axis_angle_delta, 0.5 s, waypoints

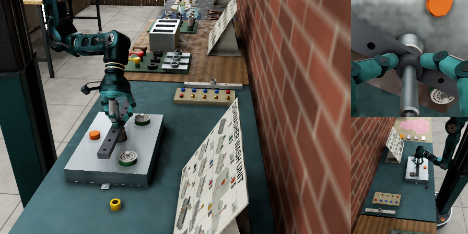R 247 -225 927, 0 0 -100, 20 98 0, 33, tips 0 -25 152, 21 12 152, -21 12 152. Base. Camera 335 -1260 1504, 9 87 -49, 99 -10 0

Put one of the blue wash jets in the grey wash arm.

position: 0.0 0.0 0.0; rotation: -0.23 -0.10 0.97 0.5; gripper: 5.1; thumb: 0.0 -0.8 0.0; index: 0.8 0.5 0.0; middle: -0.8 0.5 0.0
base: 0.0 0.0 0.0
